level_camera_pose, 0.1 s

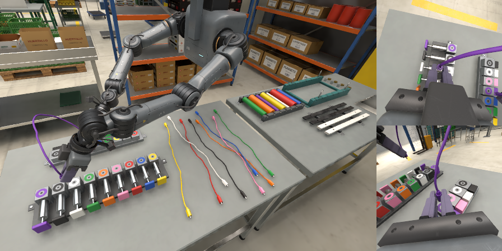R -412 572 565, -29 34 -89, -95 0 31, 14. L -347 510 321, -51 82 -26, -45 0 89, 14. Base. Camera 678, 5 65 76, 100 -7 0
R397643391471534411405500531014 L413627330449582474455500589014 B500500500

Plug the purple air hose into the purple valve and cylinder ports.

R397645391471534411405500531000 L413627330449582474455500589000
